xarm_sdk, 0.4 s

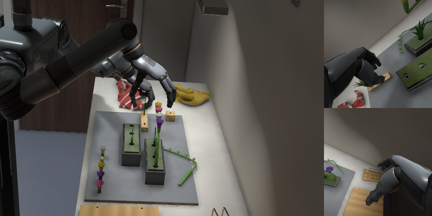R 560 -231 441, 0 0 -100, 100 0 0, 96, tips 17 -13 122, 29 106 123, 6 107 125, -18 107 121. L 446 233 150, 2 0 -100, -98 -20 -2, 31, tips 16 -23 124, 26 -71 124, 6 -70 124, -13 -41 67. Base. Camera 752 -1475 1092, -11 87 -48, 98 18 9
right.set_servo_cartesian([560.2, -230.6, 440.8, -180.0, -0.1, 90.0])
right.set_gripper_position(850)
right.move_thumb(16.8, -12.7, 121.9)
right.move_index(29.1, 106.0, 123.5)
right.move_middle(5.6, 107.0, 124.6)
right.move_ring(-18.0, 106.8, 121.1)
left.set_servo_cartesian([445.9, 232.7, 149.6, -178.9, 0.0, -78.5])
left.set_gripper_position(276)
left.move_thumb(16.4, -23.0, 123.6)
left.move_index(25.7, -70.9, 124.4)
left.move_middle(5.6, -70.4, 124.4)
left.move_ring(-13.1, -40.6, 66.7)
base.move(0.0, 0.0, 0.0)

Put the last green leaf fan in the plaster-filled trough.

right.set_servo_cartesian([560.5, -230.6, 440.6, -180.0, 0.0, 90.0])
left.set_servo_cartesian([443.8, 321.8, 157.6, -180.1, -0.3, -76.3])
left.set_gripper_position(278)
left.move_thumb(16.5, -22.8, 123.7)
left.move_index(25.3, -71.1, 124.4)
left.move_middle(5.6, -70.5, 124.4)
left.move_ring(-13.2, -40.6, 66.8)
base.move(-0.2, 0.0, 0.0)
